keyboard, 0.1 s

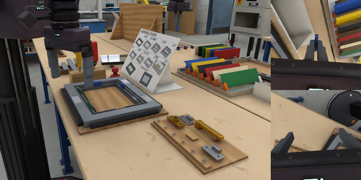R -158 185 541, 0 100 0, -82 0 57, 110. L 223 143 1282, 1 100 0, 100 -1 6, 6. Base. Camera 452, 0 37 93, 100 0 0

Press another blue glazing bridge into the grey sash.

L> d5 r2 s29 e3 x6
